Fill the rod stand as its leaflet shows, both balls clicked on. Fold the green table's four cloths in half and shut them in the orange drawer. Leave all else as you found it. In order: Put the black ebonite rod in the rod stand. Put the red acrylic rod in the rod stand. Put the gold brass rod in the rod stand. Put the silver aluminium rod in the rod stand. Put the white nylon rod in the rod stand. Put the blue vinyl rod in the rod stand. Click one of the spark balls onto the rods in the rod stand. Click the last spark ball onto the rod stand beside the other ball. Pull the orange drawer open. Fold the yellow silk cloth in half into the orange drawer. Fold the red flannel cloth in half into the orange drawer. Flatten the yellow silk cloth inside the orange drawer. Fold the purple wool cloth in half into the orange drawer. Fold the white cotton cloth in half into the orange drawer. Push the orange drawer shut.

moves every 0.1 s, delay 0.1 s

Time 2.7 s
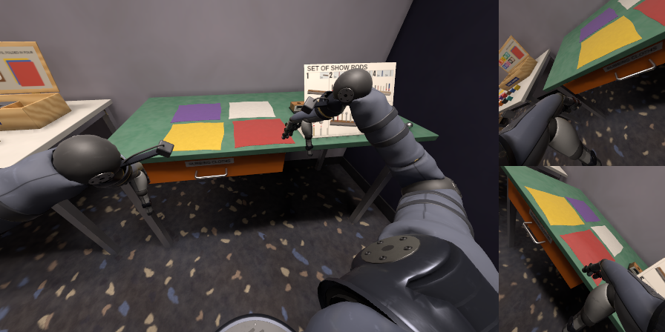C540 R539573367500600500449500586096t515488623i521606624m504606625r487607622l472604602e606574315 L431586322500600500551500414096t515512623i521394624m504394625r487393622l472396602e382554251 E470540

hold
R500499500 L500499500
R500496500e500496500 L500496500e500496500
R500491500e500491500 L500491500e500491500
R500487500e500487500 L500487500e500487500
R500484499e500484500 L500484499e500484500
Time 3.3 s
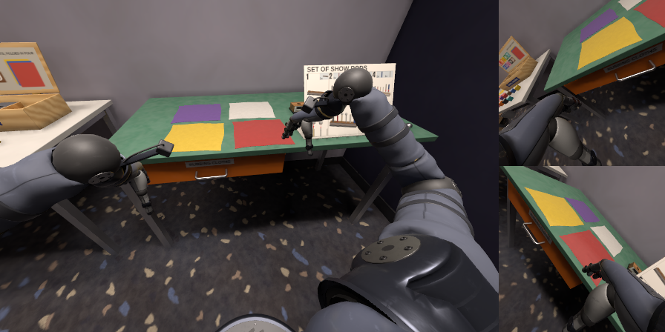C540 R539573367500600500449500586096t515488623i521606624m504606625r487607622l472604602e606574315 L431585322500600500551500414096t515512623i521394624m504394625r487393622l472396602e382554251 E470540

R500480499e500481500 L500480500e500481500
R500476500e500477501 L500476500e500478500
R500475500e500476501 L500476500e500478500
R500477500e500477501 L500477499e500478500
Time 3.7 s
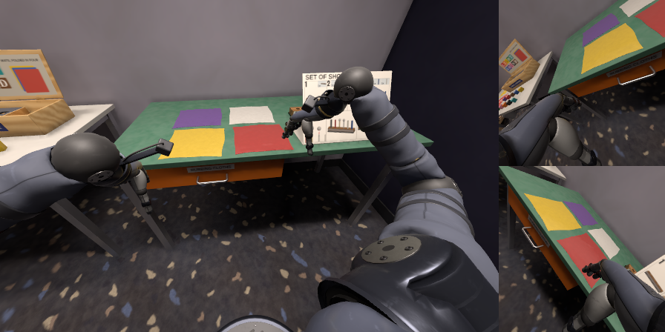C540 R539572367500600500449500586096t515488623i521606624m504606625r487607622l472604602e606573315 L431585322500600500551500414096t515512623i521394624m504394625r487393622l472396602e382554251 E470540

R500481500e500481500 L500480500e500481500
R500481500e500482500 L500481500e500482500
R500480500e500480500 L500481500e500481500
R499480500e500480500 L500481500e500480500
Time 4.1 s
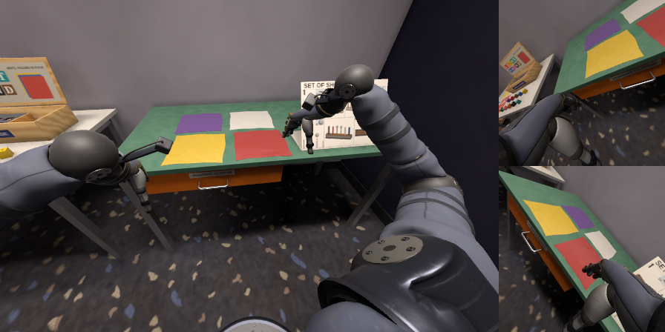C540 R539571367500600500449500586096t515488623i521606624m504606625r487607622l472604602e606573315 L431584322500600500551500414096t515512623i521394624m504394625r487393622l472396602e382553251 E470540

R499480500e500480500 L500480500e500479500
R500480500e500480500 L500480500e500480500
R500480500e500481500 L500480499e500481500
R500479500e500480500 L500479499e500480500
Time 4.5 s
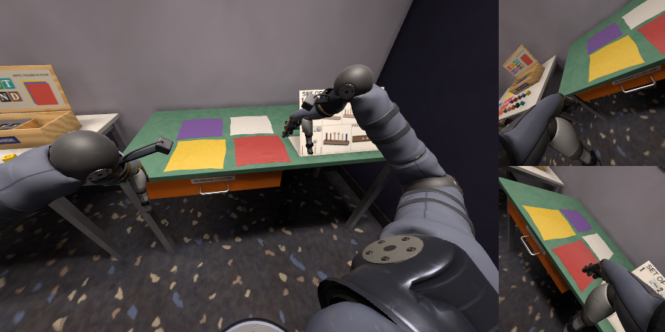C540 R539571367500600500449500586096t515488623i521606624m504606625r487607622l472604602e606573315 L431584322500600500551500414096t515512623i521394624m504394625r487393622l472396602e382553251 E470540

R500479499e500479500 L499479500e500479500
R500480499e500480500 L499480500e500480500
R500481500e500481500 L500481500e500481500
R500480500e500481500 L500480500e500480500
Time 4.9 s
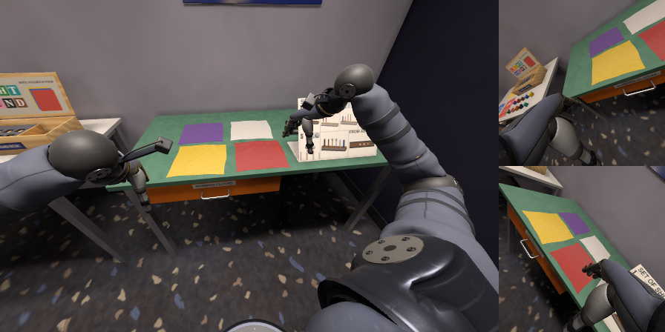C540 R539571366500600500449500586096t515488623i521606624m504606625r487607622l472604602e606572315 L431584322500600500551500414096t515512623i521394624m504394625r487393622l472396602e382553251 E470540

R500480500e500480500 L500480500e500480500
R500480500e500481500 L500481500e500480500
R500481500e500481500 L500481500e500481500
R500481500e500481500 L500481500e500481500
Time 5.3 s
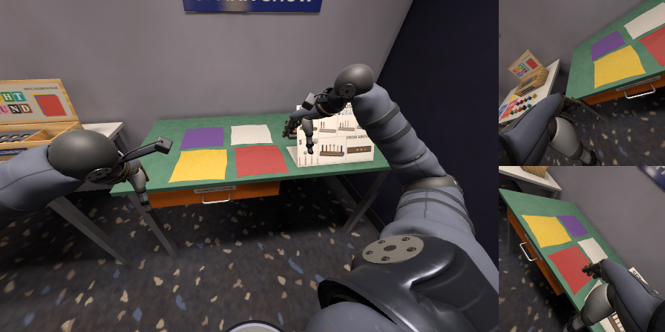C540 R539571367500600500449500586096t515488623i521606624m504606625r487607622l472604602e606573315 L431584322500600500551500414096t515512623i521394624m504394625r487393622l472396602e382553251 E470540

R500482500e500481499 L500481499e500482500
R500479500e500479500 L500479499e500479500
R500479499e500480500 L500480500e500479500
R500480499e500481500 L500480500e500480500
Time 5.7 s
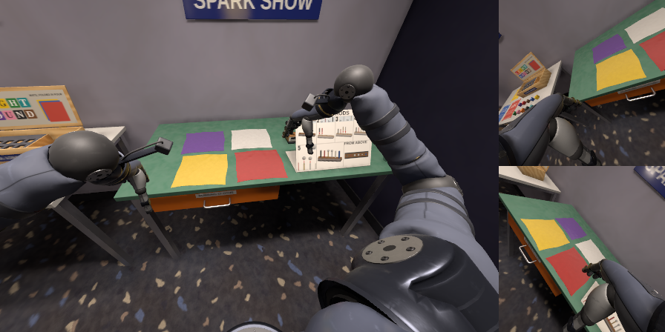C540 R539571367500600500449500586096t515488623i521606624m504606625r487607622l472604602e606573315 L431584322500600500551500414096t515512623i521394624m504394625r487393622l472396602e382553251 E470540

R500481500e500481500 L500481500e500481500
R500481500e500481500 L500481500e500481500
R500481500e500481500 L500481500e500482500
R500481500e500481500 L500481500e500481500
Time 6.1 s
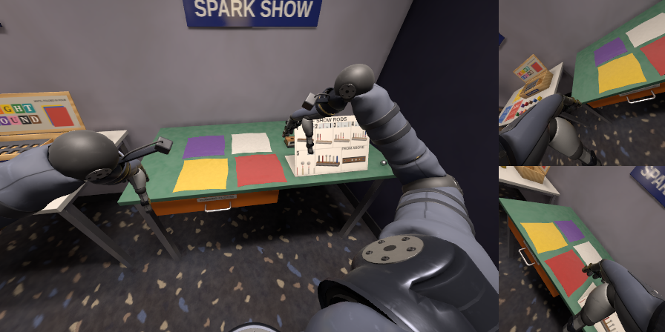C540 R539571367500600500449500586096t515488623i521606624m504606625r487607622l472604602e606573315 L431584322500600500551500414096t515512623i521394624m504394625r487393622l472396602e382553251 E470540

R500481500e500481500 L500482500e500481500
R500482500e500482500 L500482500e500482500
R500483500e500483500 L500482499e500483500
R500485500e500485499 L500485499e500484499
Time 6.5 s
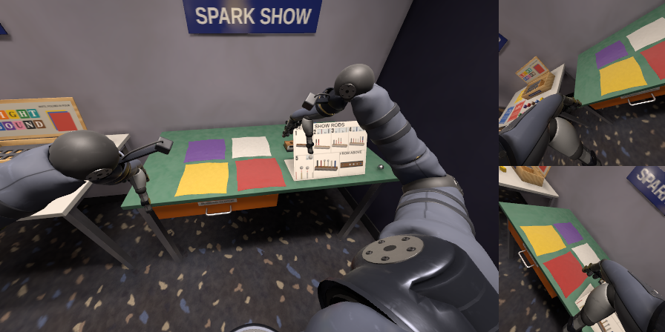C540 R539571367500600500449500586096t515488623i521606624m504606625r487607622l472604602e606573315 L431584322500600500551500414096t515512623i521394624m504394625r487393622l472396602e382553251 E470540

R500488500e500487498 L499488500e499485499
R499493499e500492498 L500493500e500490499
hold
R500500500
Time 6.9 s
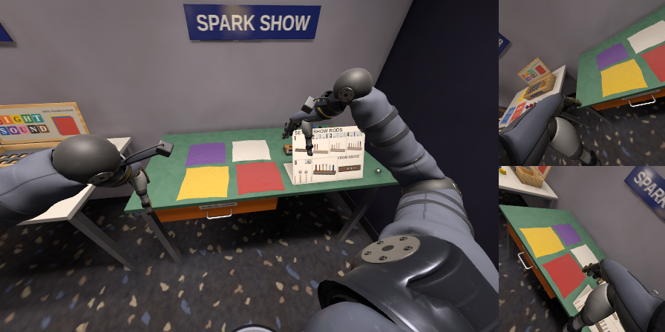C540 R539573367500600500449500586096t515488623i521606624m504606625r487607622l472604602e606574315 L431586322500600500551500414096t515512623i521394624m504394625r487393622l472396602e382554251 E470540

hold
hold
hold
hold
B500500495
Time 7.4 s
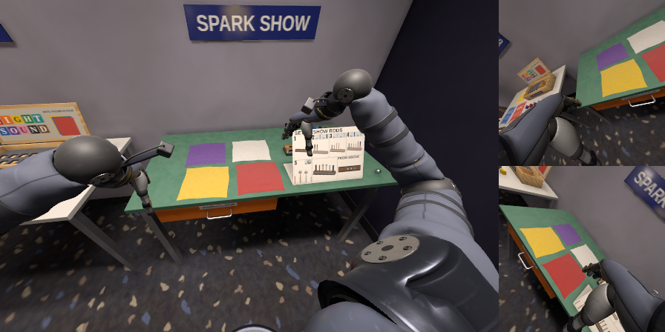C540 R539573367500600500449500586096t515488623i521606624m504606625r487607622l472604602e606574315 L431586322500600500551500414096t515512623i521394624m504394625r487393622l472396602e382554251 E470540

B500500488
B500500479
B500500472
B500500464
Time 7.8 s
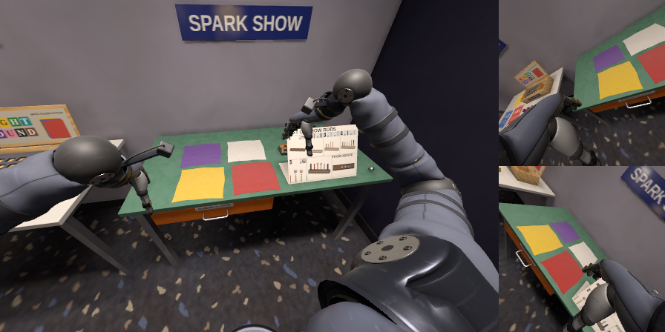C540 R539573367500600500449500586096t515488623i521606624m504606625r487607622l472604602e606574316 L431586322500600500551500414096t515512623i521394624m504394625r487393622l472396602e382554250 E470540

R502499499 B500500457
B500500450
L501499501 B500500443
B500500437
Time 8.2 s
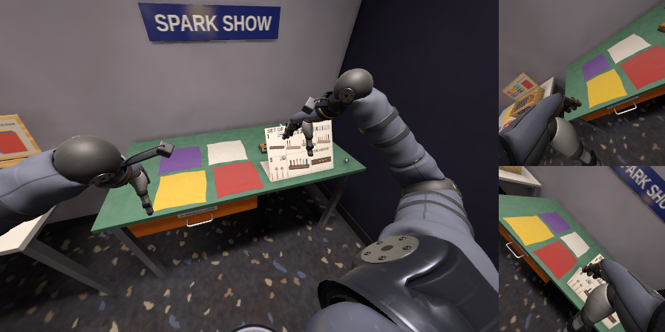C540 R540573366500600500449500586096t515488623i521606624m504606625r487607622l472604602e605574317 L431586322500600500551500414096t515512623i521394624m504394625r487393622l472396602e382554248 E470540

R501500500 B500500432
B500500428
L501500499 B500500424
B500500421
